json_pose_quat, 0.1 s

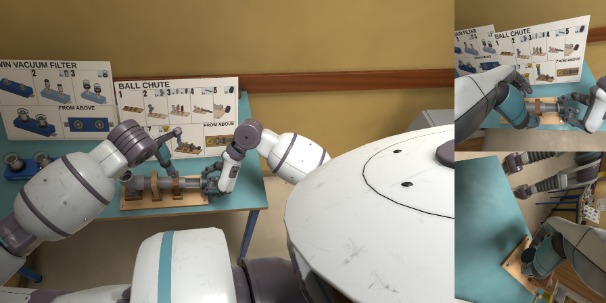R 495 131 861, 30 65 -70, -93 5 -35, 26, tips 24 24 153, 22 86 155, 9 56 78. L 485 242 1012, -11 -33 -94, -93 -30 22, 61, tips 21 -17 153, 30 -98 154, 5 -99 155. Base. Camera -41 170 1803, 57 -11 -81, -12 -99 5
{"right": {"position": [0.495, 0.131, 0.861], "rotation": [0.370, -0.678, 0.624, 0.121], "gripper": 0.026, "thumb": [0.024, 0.024, 0.153], "index": [0.022, 0.086, 0.155], "middle": [0.009, 0.056, 0.078]}, "left": {"position": [0.485, 0.242, 1.012], "rotation": [0.171, 0.804, -0.567, 0.051], "gripper": 0.061, "thumb": [0.021, -0.017, 0.153], "index": [0.030, -0.098, 0.154], "middle": [0.005, -0.099, 0.155]}, "base": [0.000, 0.000, 0.000]}

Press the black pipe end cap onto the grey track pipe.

{"right": {"rotation": [0.370, -0.679, 0.623, 0.121], "gripper": 0.012, "thumb": [0.024, 0.051, 0.148], "index": [0.026, 0.061, 0.148]}, "left": {"thumb": [0.022, -0.017, 0.153], "middle": [0.006, -0.099, 0.154]}}
